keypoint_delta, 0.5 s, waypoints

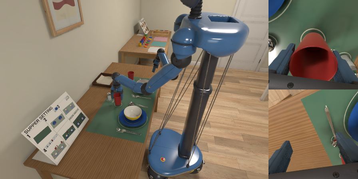R 231 818 1609, -19 97 16, -45 6 -89, 92. L -158 881 1160, 0 100 -1, -97 0 26, 74. Base. Camera 1719, 0 56 83, 100 1 0

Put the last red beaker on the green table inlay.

R500500500 L499505499506499501497499503 B500500500
